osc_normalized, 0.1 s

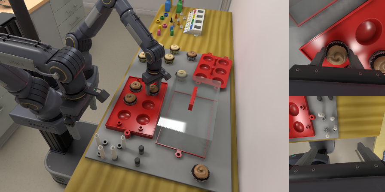R 379 -327 263, 0 0 -100, 0 -100 0, 110. L 511 80 48, 0 0 -100, -62 -79 0, 59. Base. Camera 665 -670 800, -18 67 -72, 97 26 0

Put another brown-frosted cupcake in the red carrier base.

[0.000, 0.000, 0.000, 0.000, 0.000, 0.000, -1.00, -0.002, 0.002, -0.002, 0.000, 0.000, 0.000, -0.36, 0.000, 0.000, 0.000]
